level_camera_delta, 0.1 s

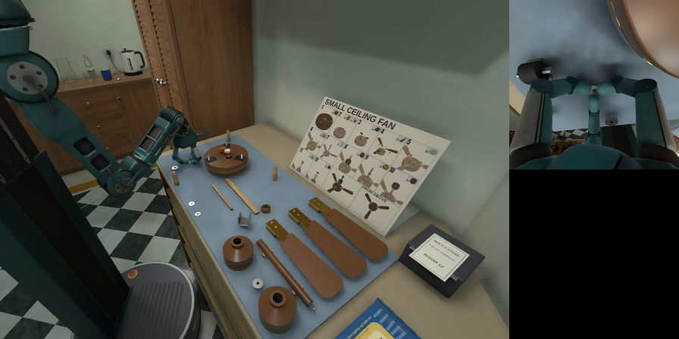R -281 559 841, 0 100 0, -12 0 -99, 12, tips 0 -14 136, 13 7 136, -13 7 136. Base. Camera 566, -1 58 81, 100 2 0

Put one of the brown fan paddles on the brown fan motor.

R500503499501500500488t500502499i496498497m504498497 B500500500
